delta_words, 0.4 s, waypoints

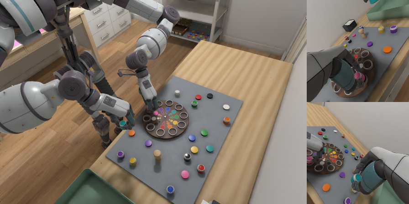R -176 625 432, 1 100 0, 98 -1 -21, 24, tips 21 32 153, 30 77 155, 6 76 154. L -87 776 637, 0 100 0, -52 0 86, 23, tips 21 -33 153, 30 -77 155, 6 -76 155. Base. Camera 846, -6 76 65, 100 8 0

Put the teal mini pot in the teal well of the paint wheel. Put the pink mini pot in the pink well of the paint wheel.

R right 0 close 15t502512498i500491498m500498499 L down 16 away 1 close 14t502482495i499513496m500505498 B500500500
